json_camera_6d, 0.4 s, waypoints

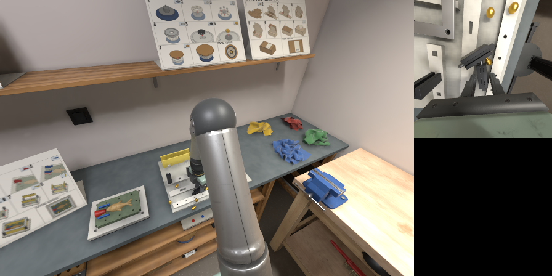R -38 253 831, -1 80 60, 62 47 -62, 32. Base. Camera 1603, 0 -80 -60
{"arm": {"position": [-0.038, 0.253, 0.831], "rotation": [0.782, -0.372, 0.500, 0.623, 0.474, -0.622], "gripper": 0.032}, "base": [0.000, 0.000, 0.000]}

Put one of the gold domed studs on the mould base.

{"arm": {"position": [-0.039, 0.255, 0.832], "rotation": [0.782, -0.373, 0.499, 0.623, 0.475, -0.621], "gripper": 0.029}, "base": [0.000, 0.000, 0.000]}
